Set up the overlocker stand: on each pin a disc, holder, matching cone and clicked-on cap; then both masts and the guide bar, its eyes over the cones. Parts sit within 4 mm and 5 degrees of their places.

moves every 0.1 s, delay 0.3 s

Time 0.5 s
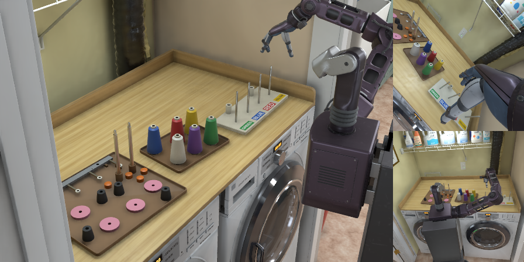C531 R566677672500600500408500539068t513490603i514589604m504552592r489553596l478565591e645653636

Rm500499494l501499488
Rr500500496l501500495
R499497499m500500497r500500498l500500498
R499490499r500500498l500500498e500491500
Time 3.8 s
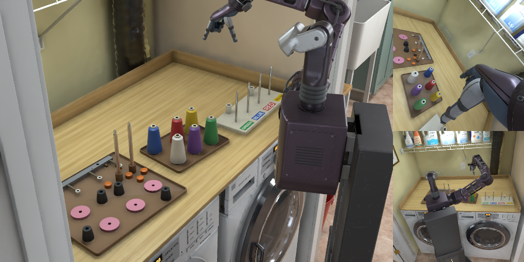C531 R517662664500600500402500518061t513489603i513589604m505536563r491534555l482532551e602637647

hold
hold
R495509493t500505501i500496501
R490520487499500500500
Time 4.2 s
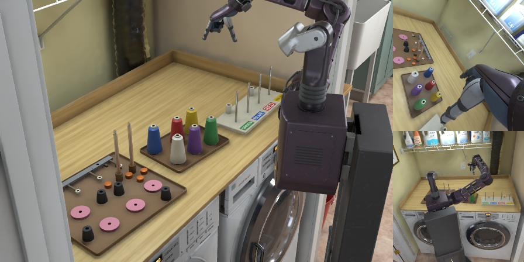C531 R518662664500600500402500518061t513489603i513589604m505536563r491534555l482532551e602637647

R484534480497499500500t500506501i500492501
R479544475496499501500t500507502i500493502l500500499
R477551472495499501500t500521502i500480502m500500498r500500498l500500498e490507509
R476552470494499501500t500507501i500493501m500500499r500500499l500500499e486505509
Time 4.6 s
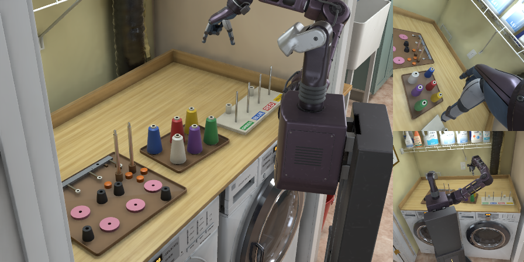C531 R516666662500600499402500518054t513494604i513585605m505536563r491534555l482532551e602639648

R476552469494499501500t501519500i501481499m500500498r500500498l500501499
R474551467495499501500t502530495i503471494m500500497r500500498l501501498
R472549465495499501500t500496499i500504499m500500501r500500501l501500501
R470545463495499501500t499479498i498523499l500500501
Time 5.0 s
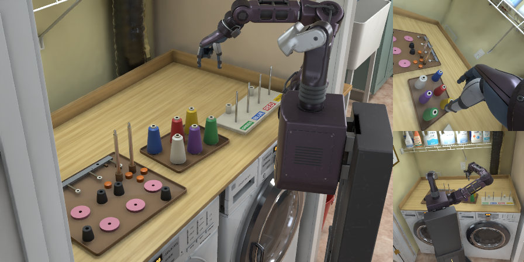C531 R508685652500600492401501516033t513508606i513570607m505536561r492534554l482533549e596640651

R468541459493498502500
R466537457492497502500i499513499r500500501l500500501e449505508
R465535457492497502500
R464535457493497502500
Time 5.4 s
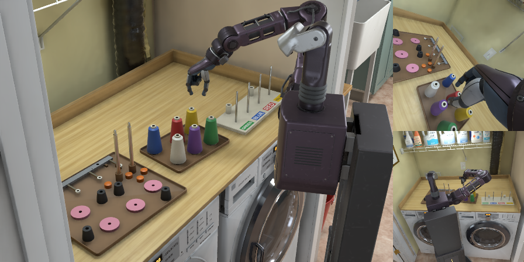C531 R497703639499599486401501515035t513507605i513573606m505536562r492534555l482533549e582641655

R465537457493497502500
R466539458493497502500
R468542460493498502500
R469543463494498502500
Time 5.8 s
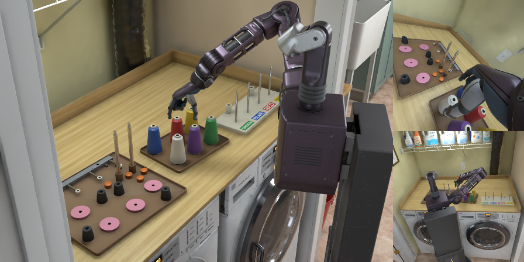C531 R486715625498597478401501512047t513498604i512580605m505536562r492534555l482533550e566642656

R471543465494499502500e452538492
R472540467494499502500e454530486
R477533472495499502500e459515481
R483524479e465503478
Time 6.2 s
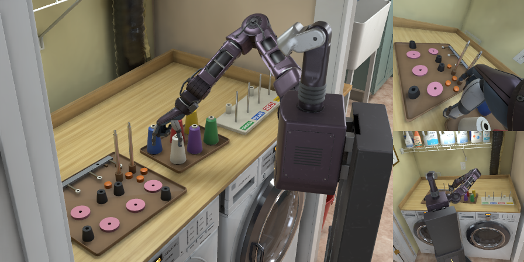C531 R473732608498595468400501507047t513498604i513580605m505536562r492534555l482533550e541657654

R491513489499500501500e479499485
R497504495e492500494
Re499500499
hold
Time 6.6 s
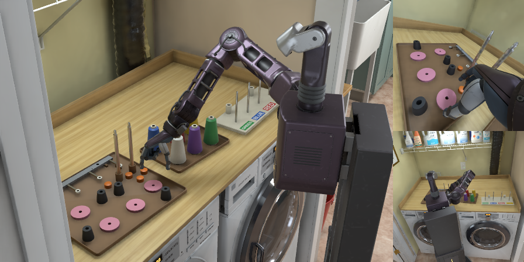C531 R466744599498593463400500506047t513498604i513580605m505536562r492534555l482533550e529660648

hold
hold
hold
hold
